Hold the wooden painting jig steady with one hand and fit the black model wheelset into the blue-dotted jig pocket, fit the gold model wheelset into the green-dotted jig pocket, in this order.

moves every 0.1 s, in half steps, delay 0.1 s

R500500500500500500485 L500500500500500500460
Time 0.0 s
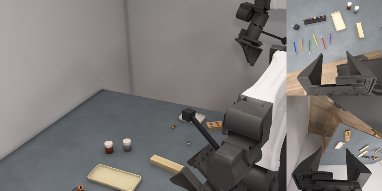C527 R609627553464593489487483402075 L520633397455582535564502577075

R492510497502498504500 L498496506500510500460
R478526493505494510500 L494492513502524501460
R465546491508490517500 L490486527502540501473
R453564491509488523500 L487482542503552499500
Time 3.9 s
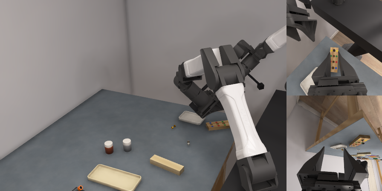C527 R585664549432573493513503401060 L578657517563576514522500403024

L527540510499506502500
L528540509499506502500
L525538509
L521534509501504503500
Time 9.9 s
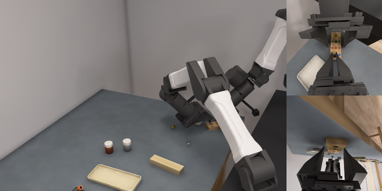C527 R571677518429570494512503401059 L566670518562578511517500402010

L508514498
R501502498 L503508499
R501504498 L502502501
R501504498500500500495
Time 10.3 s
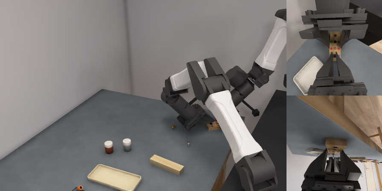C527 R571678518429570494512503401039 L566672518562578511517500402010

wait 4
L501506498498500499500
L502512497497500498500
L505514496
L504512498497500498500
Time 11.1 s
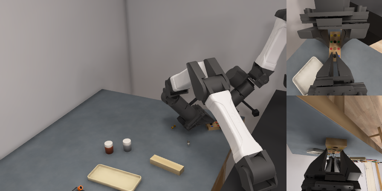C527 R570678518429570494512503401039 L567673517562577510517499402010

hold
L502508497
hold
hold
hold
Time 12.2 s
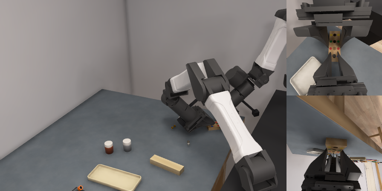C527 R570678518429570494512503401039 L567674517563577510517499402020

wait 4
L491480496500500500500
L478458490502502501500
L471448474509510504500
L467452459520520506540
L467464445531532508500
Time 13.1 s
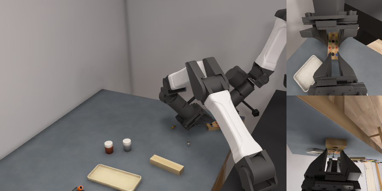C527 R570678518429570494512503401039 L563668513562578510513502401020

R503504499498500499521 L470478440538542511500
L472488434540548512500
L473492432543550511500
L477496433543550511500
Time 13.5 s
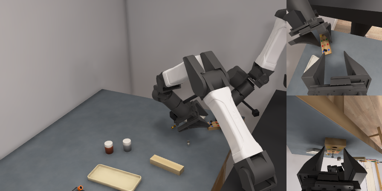C527 R570678518429570494512503401060 L557664501560579512483527405060

L483500439543550514500
L488502452543552514500
R503500499 L494504465543552514500
R497478501500500500500 L498502482543552514500
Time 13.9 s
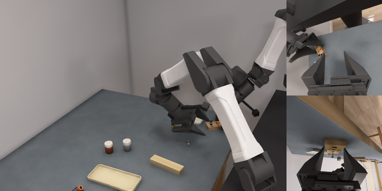C527 R570678518429570493512503401060 L554664490559580515450550429060

R490452505501500503500 L498500492542552516500
R477434509499494504500 L501498498542552516500
R469436518499488502464 L502498501541552515500
R459452530501478496500 L500498500542552516500
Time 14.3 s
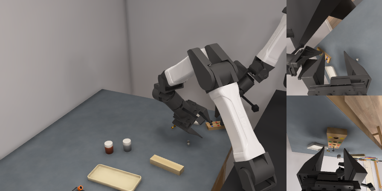C527 R568669519429570492515503401058 L554665488556581518426559468060

R448470535502470494500 L500496500541552517500
R438484536503464495500 L500496500541552517500
R430492533503462495500 L499496502541554517500
R425498523502462494500 L499498502541554517500
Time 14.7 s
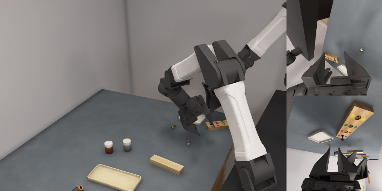C527 R557663525434572478535504406024 L554665489554581521416553513060

R420504512502462494500 L500496500540554519500
R422510495502462497500 L500496500538552518500
R425514482502462497500 L499496502540552519500
R431516481502466494500 L499498502538550518500
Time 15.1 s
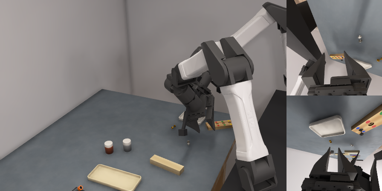C527 R543663526443574464556504418024 L554664489553582523422536551060

R438518478502470494500 L500498500534548517500
R447522475501476496500 L500498500530542517500
R460524474499484497500 L500498500526536515500
R469526478 L500498500521528511500
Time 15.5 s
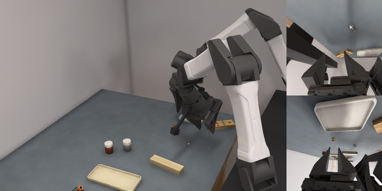C527 R529667522453576454573503432024 L554664489551582526443509582060

R476524482 L499498502516522508500
R484516487 L500498500510514507500
hold
R497502498502500501500
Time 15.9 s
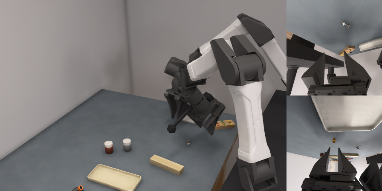C527 R526670519455576453574502433024 L554664489550582527454499589060

hold
hold
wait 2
R498514499500498500500
R497526501
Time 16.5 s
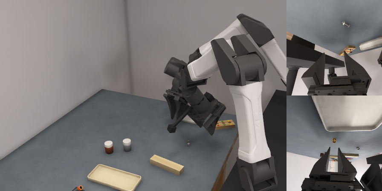C527 R525670520454576453574503433024 L554664489550582527454499589060

R498534496
R499536497497498501500
R499532502
R499526497
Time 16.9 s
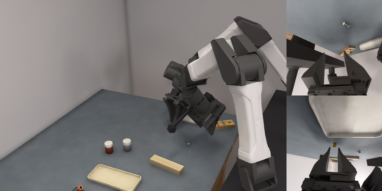C527 R525676520454575452575503433024 L554664489550582527454499589060

R501516498
hold
R502506504
R502506501501500498476
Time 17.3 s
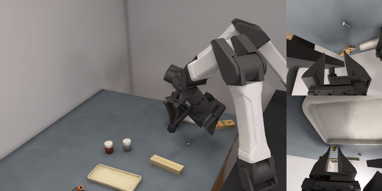C527 R524678519454575452575503434024 L554664489550582527454499589060

hold
R502506504500500500500
hold
R501504498
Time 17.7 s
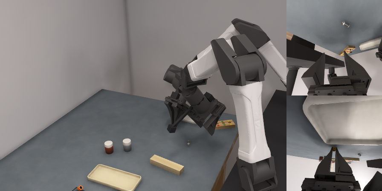C527 R524678520454575452575504434009 L554664489550582527454499589060

R501486498
R497466501502500501500
R496456502
R494454501
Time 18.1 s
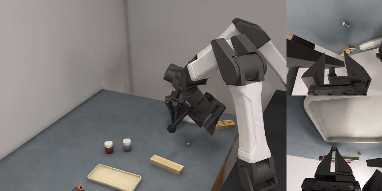C527 R524675519455575452575503434009 L554664489550582527454499589060

R496466499
R496480499
hold
hold
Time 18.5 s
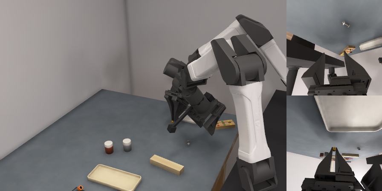C527 R524671519454575452575504434009 L554664489550582527454499589060

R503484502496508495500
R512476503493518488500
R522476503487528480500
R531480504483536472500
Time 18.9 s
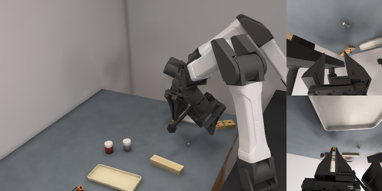C527 R526669520455576453569497428009 L554664489550582527454499589060

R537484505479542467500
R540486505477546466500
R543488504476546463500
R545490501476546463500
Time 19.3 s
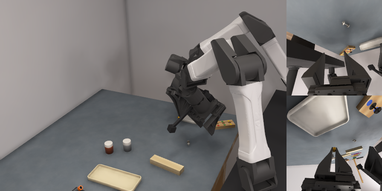C527 R534667520460579454542472414009 L554664489550582527454499589060

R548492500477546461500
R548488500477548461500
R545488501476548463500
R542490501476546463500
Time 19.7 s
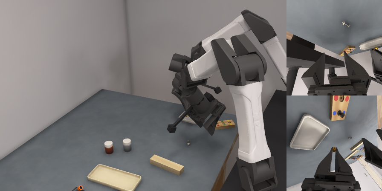C527 R543666520467582453504452412009 L554664489550582527454499589060

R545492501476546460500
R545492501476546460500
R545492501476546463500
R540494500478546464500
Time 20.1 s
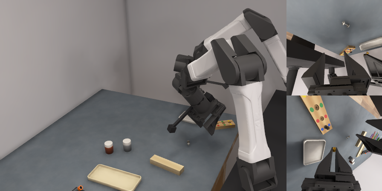C527 R552665521473582450463443427009 L554664489550582527454499589060

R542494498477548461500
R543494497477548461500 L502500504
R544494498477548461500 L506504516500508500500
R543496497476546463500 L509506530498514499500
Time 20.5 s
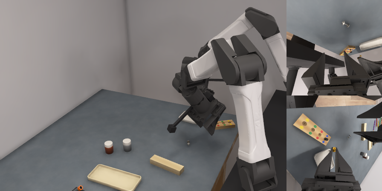C527 R560664520478581445429448453009 L554664489550582527455499589060

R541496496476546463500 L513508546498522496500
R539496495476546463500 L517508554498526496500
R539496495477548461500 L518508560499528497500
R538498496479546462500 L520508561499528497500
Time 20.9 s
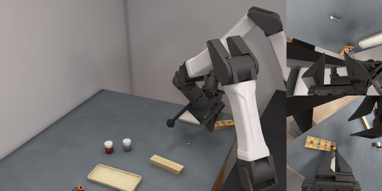C527 R567664520480578440409463482009 L556665497554582519466500594060

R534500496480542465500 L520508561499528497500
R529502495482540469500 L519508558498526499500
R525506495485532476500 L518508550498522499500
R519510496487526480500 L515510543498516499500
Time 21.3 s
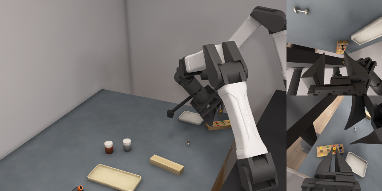C527 R574665519480574436402486514009 L559666509558581509484500599060

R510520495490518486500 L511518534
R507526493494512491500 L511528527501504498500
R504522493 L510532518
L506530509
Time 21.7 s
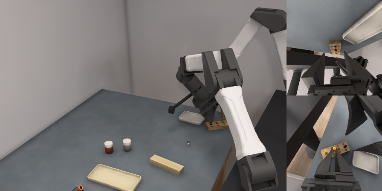C527 R577669517479572434404498528009 L562670517559581504492501600060

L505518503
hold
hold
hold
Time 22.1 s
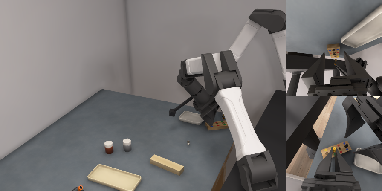C527 R577669517479572434404499529009 L562672518559581505492500600060

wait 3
L504518498497498498495
R500502500498502499500 L503532495
R498506499493506500500 L506536494
R498510496487512501500 L507532497
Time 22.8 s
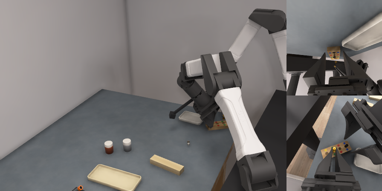C527 R577670517478571433405499530009 L563677517559580504491501600055

R497512498484514502500 L501520498498500499500
R497512501486514503500 L501512498498500499482
R497512501492510502500
R500512500494506501500 L501506498498500499495
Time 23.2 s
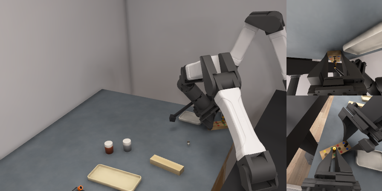C527 R576672517471565430408500538009 L563678517559581504491501600040

hold
L504508498
R501500498498500499500
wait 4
R504504498
R507508497
R507512497
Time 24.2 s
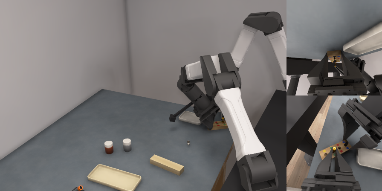C527 R576673517470564429408500539009 L562678517559580504491501600040

R508516495
R507518497
R505522496
hold
hold
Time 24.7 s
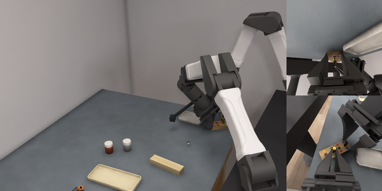C527 R576673517469563429408499539009 L562678517559580504491501600040

R507524497
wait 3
R509524497
R509524497502498497500
R510522495
R513522494
hold
R515524495503498495500
R515528495
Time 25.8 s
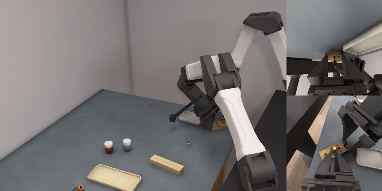C527 R576673517468562429408498539009 L562678517559580504491501600040

R513530494
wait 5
R516530494
R517528492
R520528491
hold
R521528490
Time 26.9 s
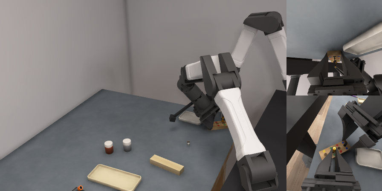C527 R576672517468562429408497539009 L562678517559580504491501600040

R522530488
R523534491
R523536491
hold
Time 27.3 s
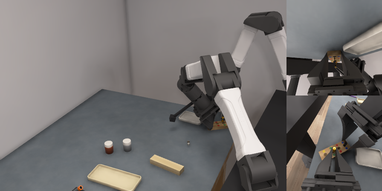C527 R576672517467562429408497540009 L562678517559580504491501600040

R523538491
hold
R523538491504496491500
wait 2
R523524491
R522512493505496492500
R522512493
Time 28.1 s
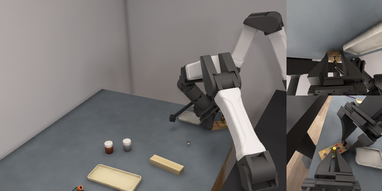C527 R576672517467562428408498540009 L563678517559580504491501600040

R517512492
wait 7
R514518490502496494500
R517526485
R517530485
